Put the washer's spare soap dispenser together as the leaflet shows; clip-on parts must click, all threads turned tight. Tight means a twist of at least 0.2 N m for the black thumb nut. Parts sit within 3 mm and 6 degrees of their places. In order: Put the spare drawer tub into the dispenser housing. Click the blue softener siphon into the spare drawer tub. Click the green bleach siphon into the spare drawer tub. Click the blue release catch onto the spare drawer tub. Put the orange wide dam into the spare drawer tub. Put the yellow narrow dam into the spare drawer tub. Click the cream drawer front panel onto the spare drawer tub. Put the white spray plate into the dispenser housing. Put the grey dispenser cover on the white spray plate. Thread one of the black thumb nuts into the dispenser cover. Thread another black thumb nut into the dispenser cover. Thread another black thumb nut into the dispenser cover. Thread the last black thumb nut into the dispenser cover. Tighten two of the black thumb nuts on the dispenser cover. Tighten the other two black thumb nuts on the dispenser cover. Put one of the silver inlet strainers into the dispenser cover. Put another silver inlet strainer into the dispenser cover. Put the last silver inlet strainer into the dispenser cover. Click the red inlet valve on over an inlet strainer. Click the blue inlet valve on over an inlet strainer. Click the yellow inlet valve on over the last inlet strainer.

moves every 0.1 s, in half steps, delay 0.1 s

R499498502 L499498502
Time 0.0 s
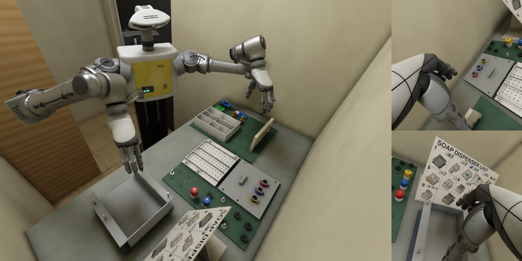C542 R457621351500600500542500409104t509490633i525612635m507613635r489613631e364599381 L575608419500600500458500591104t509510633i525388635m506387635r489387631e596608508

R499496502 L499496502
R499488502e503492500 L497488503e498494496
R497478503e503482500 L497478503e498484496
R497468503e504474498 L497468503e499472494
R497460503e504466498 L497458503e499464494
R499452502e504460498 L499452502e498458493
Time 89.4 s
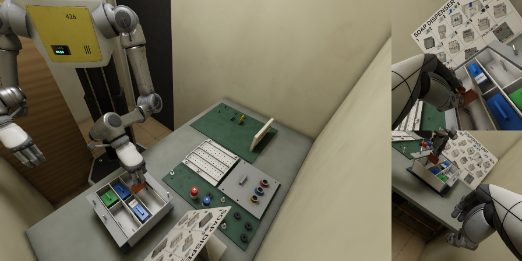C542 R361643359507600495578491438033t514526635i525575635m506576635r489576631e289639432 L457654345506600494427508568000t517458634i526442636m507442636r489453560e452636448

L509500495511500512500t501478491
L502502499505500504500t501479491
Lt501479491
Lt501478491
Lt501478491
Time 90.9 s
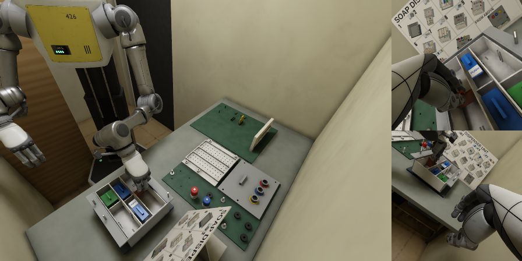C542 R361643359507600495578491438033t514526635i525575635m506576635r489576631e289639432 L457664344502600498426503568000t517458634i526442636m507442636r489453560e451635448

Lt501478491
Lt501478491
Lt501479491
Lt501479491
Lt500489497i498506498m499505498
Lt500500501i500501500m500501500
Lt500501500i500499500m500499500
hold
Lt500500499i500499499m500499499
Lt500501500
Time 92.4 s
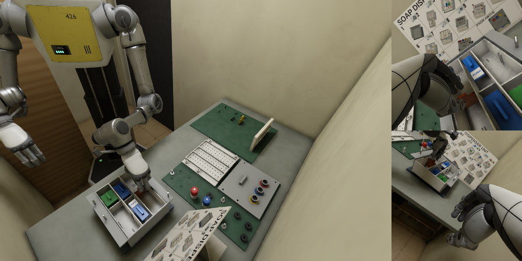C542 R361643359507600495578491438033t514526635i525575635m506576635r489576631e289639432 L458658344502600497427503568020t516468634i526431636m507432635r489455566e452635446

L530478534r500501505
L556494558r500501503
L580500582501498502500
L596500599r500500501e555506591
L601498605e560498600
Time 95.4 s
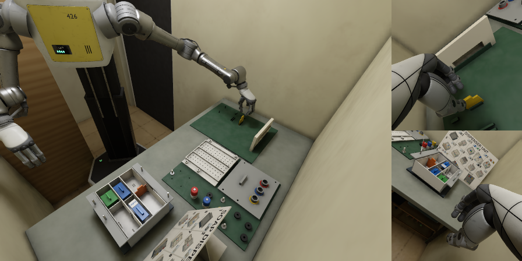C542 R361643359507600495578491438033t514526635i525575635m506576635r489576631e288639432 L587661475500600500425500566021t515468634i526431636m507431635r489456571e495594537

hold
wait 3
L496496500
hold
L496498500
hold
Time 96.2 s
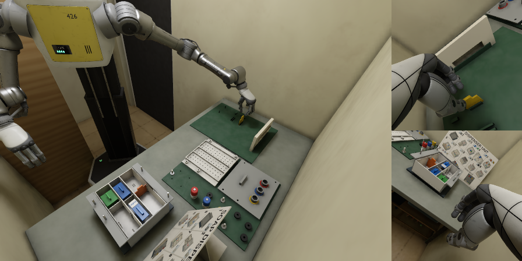C542 R361643359507600495578491438033t514526635i525575635m506576635r489576631e288639432 L587661475500600500424500566021t515468634i526431636m507431635r489456571e495594537

hold
L499504503
L499512503
L498528501
L498538501
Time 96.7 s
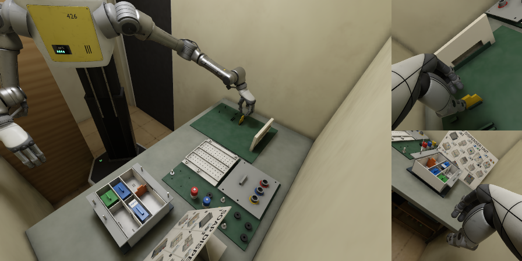C542 R361643359507600495578491438033t514526635i525575635m506576635r489576631e288639432 L587663475500600500424500566021t515468634i526431636m507431635r489456571e495596535

L498534501
L498520501
L496508502
hold
hold
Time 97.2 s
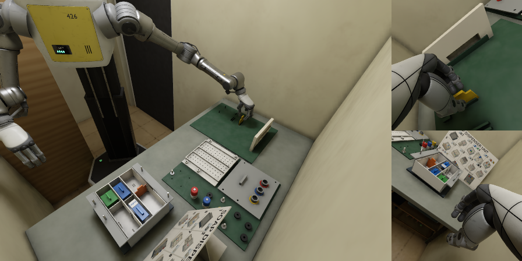C542 R361643359507600495578491438033t514526635i525575635m506576635r489576631e288639432 L587670475500600500424500566021t515468634i526431636m507431635r489456571e494598533

hold
Lt500497500i499503500m500502500
Lt501494500i499506500m500505500
Li500506500m500505500
Lt501495500i500506500m500505500
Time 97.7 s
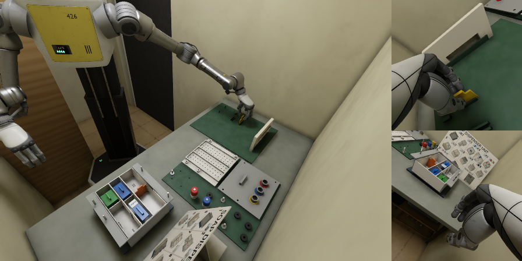C542 R361643359507600495578491438033t514526635i525575635m506576635r489576631e288639432 L587670475500600500424500566011t516463635i525436636m507436635r489456571e494598533

Lt501495500i500506500m500505500
Lt501495500i500506500m500505500
Lt501495500i500506500m500506500
L499496503t500498499i500503499m500501499
L499488503t501489496i498506497m499504497r500500499
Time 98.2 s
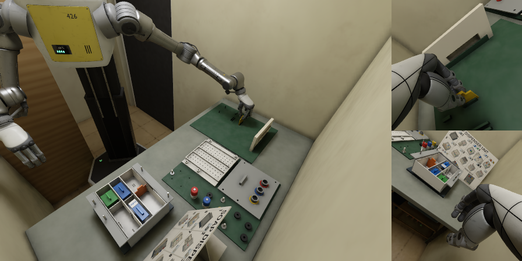C542 R361643359507600495578491438033t514526635i525575635m506576635r489576631e288639432 L587670475500600500424500566003t517461635i526442637m507441636r489456571e494598533

L496472502t502481493i497509496m499507496r500500497
L495438498t503475490i498509495m499508496
L490408494t503475490r500500497
L472394474t503477491r500500497
L451400451t502478492i497511495m499509496r500500497
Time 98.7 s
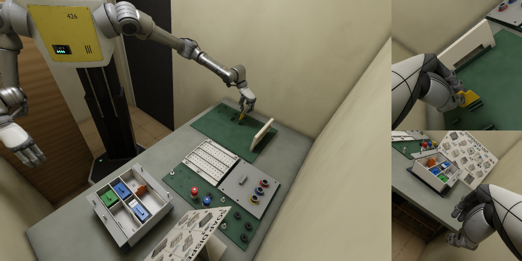C542 R361643359507600495578491438033t514526635i525575635m506576635r489576631e288639432 L585653473501600500424501565001t517458634i527442636m507441635r489456567e494591540

L430428424t502479491r500500497
L412458404t502479491r500499497
L402484393t502479491r500499497
L399494391t502479492r500499497
L400498393498502501500t502479492r500499498
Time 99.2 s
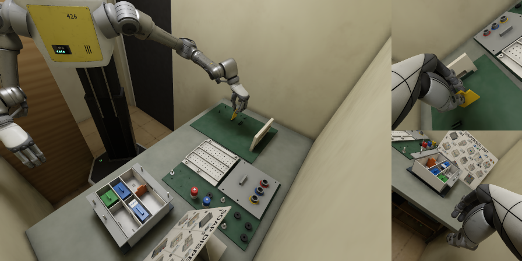C542 R361643359507600495578491438033t514526635i525575635m506576635r489576631e289639432 L563643448501600500424501565000t517458634i527442636m506441635r489455562e493596537

L400498393497504499500t502479492m500509495
L400498393494508497500t502479492r500499499
L398498394493512495500t502479492
L399498395492512493500t502479492
L399498395492512493500t502479492m499509496
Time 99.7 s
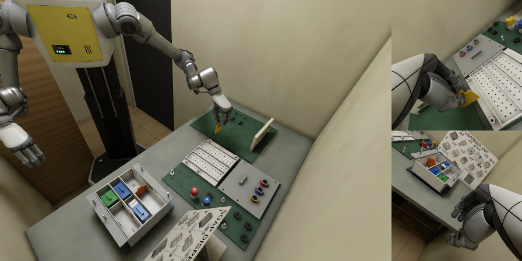C542 R361643359507600495578491438033t514526635i525575635m506576635r489576631e289639432 L537643419505600496429507570001t517458634i526442636m507442635r489454560e491610523

L399498395492514493500t502479492
L401498394490514494500t502479492
L399498395490514494500t502479492i496512495
L399498395490512494500t502479492
L399498395489512492500t502479492e473542408
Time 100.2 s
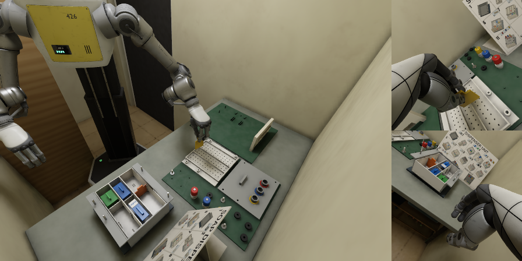C542 R361643359507600495578491438033t514526635i525575635m506576635r489576631e289639432 L511643390511599487438517577001t517458634i525441636m507442635r489454560e486623501

L401498394489514492500t502479492e472536409
L402498396490514494500t502479492e465532405
L400500397490512494500t502479492e460528404
L400498397488512495500t501479492
L399498395488514495500t501479492
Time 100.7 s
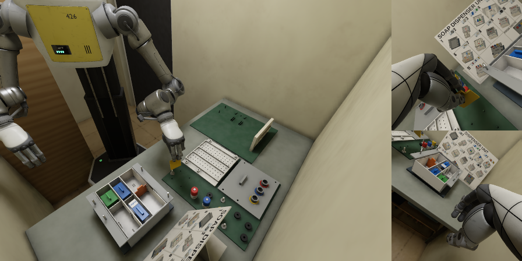C542 R361643359507600495578491438033t514526635i525575635m506576635r489576631e289639432 L485643361515596477449528581001t517458634i525441636m507442635r489454560e476632476

L402498396488514495500t501479492
L402500396488514495500t501479492
L402500396488514495500t501479492e450500411
L403502400488512495500t501479492e452494414
L416510411489510497500t501479492
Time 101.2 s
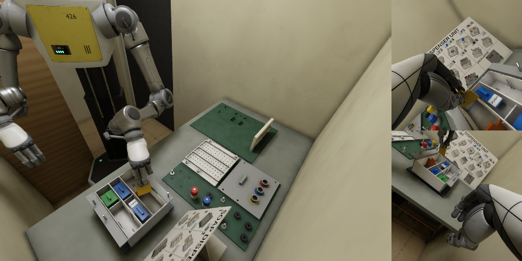C542 R361643359507600495578491438033t514526635i525575635m506576635r489576631e289639432 L459643333517593466460538584001t517458634i525441636m507442635r489454560e463633452

L429522427492510498500t501479492i498512495
L454528452493508499500t501480492
L476526476t501480492
L494516497t501479492
Lt501479492
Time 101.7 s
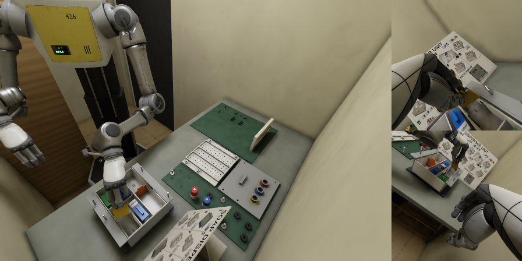C542 R361643359507600495578491438033t514526635i525575635m506576635r489576631e289639432 L447649321517591461465542584001t517458634i526442636m507442635r489454560e455633444

L504500503t501479492
Lt501480492
L501500502499500498500t501480492
L503504501499498494500t501479492
L503510501499496489500t501479492
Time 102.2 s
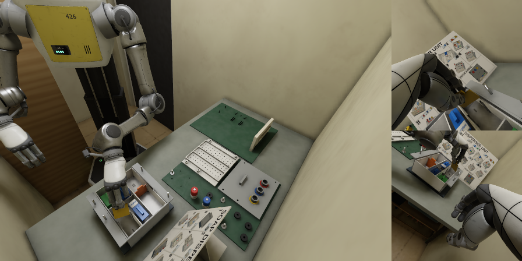C542 R361643359507600495578491438033t514526635i525575635m506576635r489576631e289639432 L448649320518590461465543583001t517458634i526442636m507442635r489454560e455633444

L501514502500496491500t501480492
L499514503500492496500t501480492
L496512500500482500500t501480492e473500483
L492506498500470500500t500480492e469494467
L491500496500462500500t500480492e471486454
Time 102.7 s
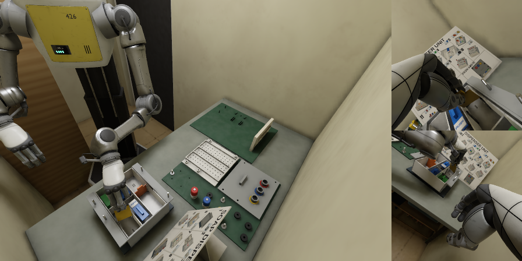C542 R361643359507600495578491438033t514526635i525575635m506576635r489576631e289639432 L448653320527589464456544578001t517458634i526442636m507442635r489454560e449633441

L491498496500462500500t500480492e473480449
L494498497500462500500t500480492m499509495e472476447
L494500497502464499500t500480492
L496502500502476499500t500480492
L496502502t500480492
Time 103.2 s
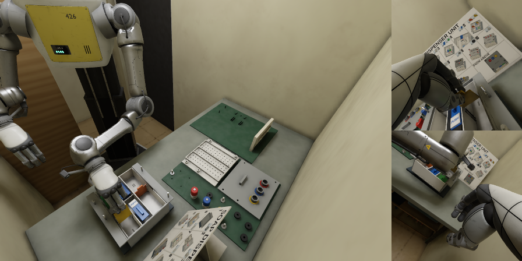C542 R361643359507600495578491438033t514526635i525575635m506576635r489576631e289639432 L447654319536590474434544561001t517458634i526442636m507442635r489454560e441629431

L497502504t500479492
L498502505t500479492
L497502506t500480492
L497502504504500503500t500480492
L505498497511500512500t500480492e513488482
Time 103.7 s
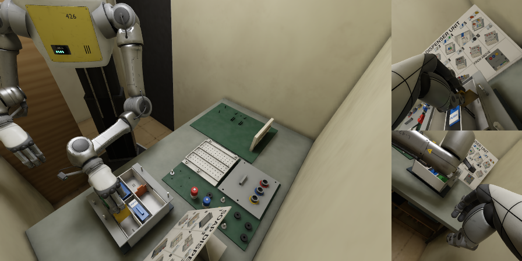C542 R361643359507600495578491438033t514526635i525575635m506576635r489576631e289639432 L446655320536590476434543561001t517459634i526442636m507442634r489454560e441629431

L513496491518500522500t500479492e526476468
L519496485523500526500t500479492m499508496e530466459
L521498484526500527500t500479492e528460455
L521502484527500529500t500479492e527456454
L521506484526500527500t500479492e525458457
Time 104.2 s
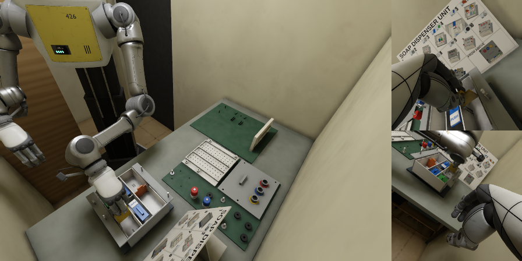C542 R361643359507600495578491438033t514526635i525575635m506576635r489576631e289639432 L449653317515599494427515567000t517459634i526442636m507442634r489454560e448621421

L515510490518500520500t500479492e516470471
L509514495509500509500t500479492
L503514501504500503500t500479492
Lt500479492
Lt500479492i498510496m499507497
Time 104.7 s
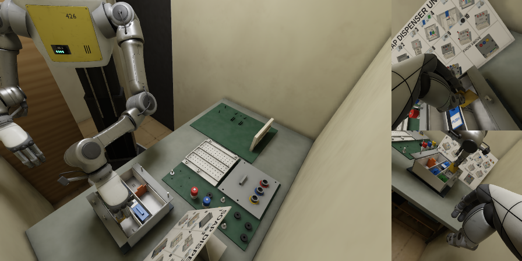C542 R361643359507600495578491438033t514526635i525575635m506576635r489576631e289639432 L450653315506600502426503568000t517459634i526442635m507442634r489454560e450616417

Lt500479492
Lt500479492
L502508504t500479492
L502502504t500479492
L501490502t500479492
L499476503t500479492
L498470505497504499500t500479492
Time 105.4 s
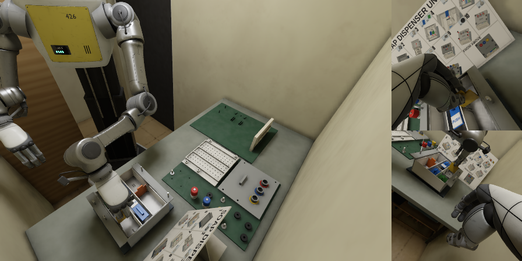C542 R361643359507600495578491438033t514526635i525575635m506576635r489576631e289639432 L450652315506600503426502568001t517459634i526442635m507442634r489454560e450616417

L498476508494508497500t500479492i497511496
L497488511488514490500t500479492
L496496514482520487500t500479491
L497500515479524486500t500479491
L495502516479524486500t500479491
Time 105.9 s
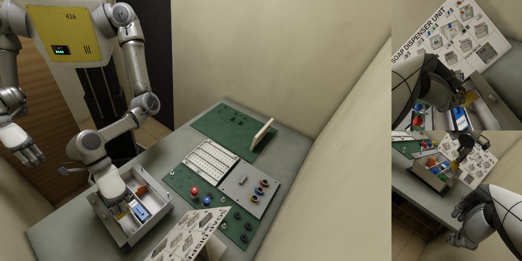C542 R361643359507600495578491438033t514526635i525575635m506576635r489576631e288639432 L450648317513599491436515575001t517459634i526442636m507442634r489454560e456621424

L495502516479526486500t500479492
L495502516479526486500t500479492
L495502516479526486500t500479492
L496502514479524486500t500479492e538508541
L497502511483518489500t500479492
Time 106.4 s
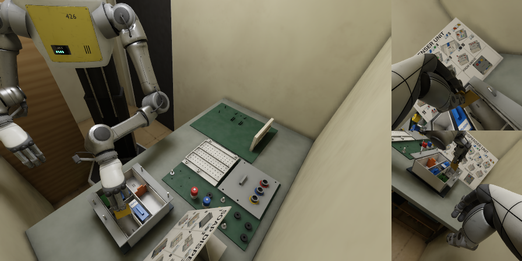C542 R361643359507600495578491438033t514526635i525575635m506576635r489576631e289639432 L449649320521593469458537583001t517459634i526442636m507442634r489454560e465625437

L496502509490512494500t500479492
L498500505495506498500t500479492
Lt500479492
Lt500479492
Lt500479492
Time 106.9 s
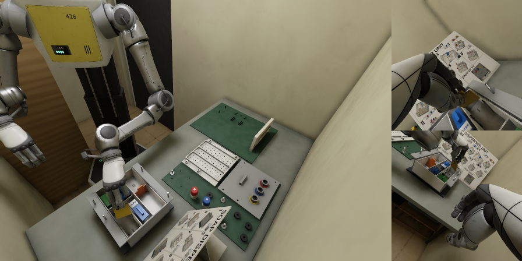C542 R361643359507600495578491438033t514526635i525575635m506576635r489576631e289639432 L448649320522589461466544583001t517459634i526442636m507442634r489454560e467626440

Lt500479492
Lt500479492
Lt500479492
L502500504t500479492
Lt500479492
Lt500479492
Lt500479492
Lt500479492
L496498502498500501500t500479492
L495502503496498500500t500479492
L495508503496496500500t500479492
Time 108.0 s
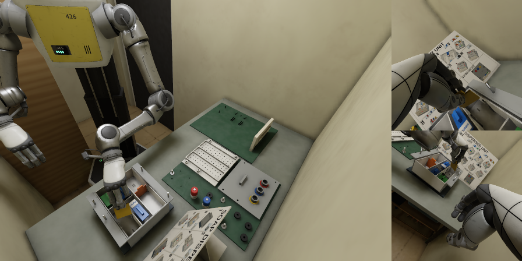C542 R361643359507600495578491438033t514526635i525575635m506576635r489576631e289639432 L448649320522589461465545582001t517459634i526442636m507442634r489454560e467626440

L496512502t500479492
L496512500498488501500t499479492
L495508498498474501500t499479492i497511495
L491504496500466500500t499479492
L489500497500462500500t499478492
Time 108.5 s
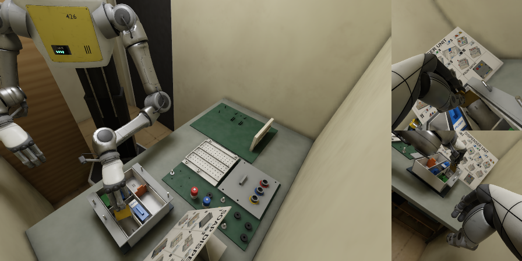C542 R361643359507600495578491438033t514526635i525575635m506576635r489576631e289639432 L448653320527589462454546576001t517459634i526443636m507442634r489454560e458629438

L491498496500462500500t499478492
L491498496499462498500t499479492e441488452
L494500497501470497500t499479492
L496502500500484500500t499479492
L497504504500494500500t499479492
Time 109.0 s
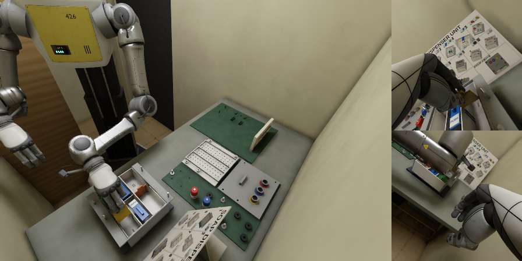C542 R361643359507600495578491438033t514526635i525575635m506576635r489576631e289639432 L446653319537589472434546559001t517459634i526442636m507442634r489454560e445627429

L498504505t499479491m499507497
L497502506t499479491
L497500506501502502500t499479492
L503498501506500508500t499479492
L510496493516500517500t499479492
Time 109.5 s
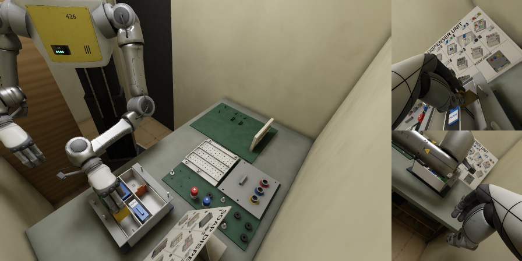C542 R361643359507600495578491438033t514526635i525575635m506576635r489576631e289639432 L445654320536589473433545559001t517459634i526442636m507442635r489454560e445628429

L516496487522500524500t499479492e505478470
L519496485526500527500t499479492e518468461
L519500485526500527500t499479492e525462457
L521502484527500529500t499479492e528458455
L516506487521500523500t499479492e520464465
